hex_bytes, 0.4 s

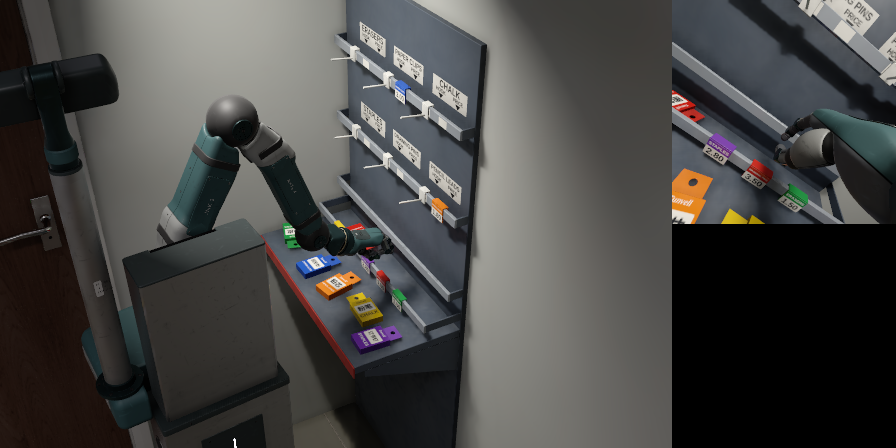R 58 1178 1552, 24 94 24, 87 -32 38, 0, tips 22 58 116, 21 92 125, 6 43 74. Base. Camera 1287, -2 57 82, 100 3 0

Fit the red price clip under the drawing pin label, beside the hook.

7BD78493A8177F2802FFF800800800800800800800800800800800800
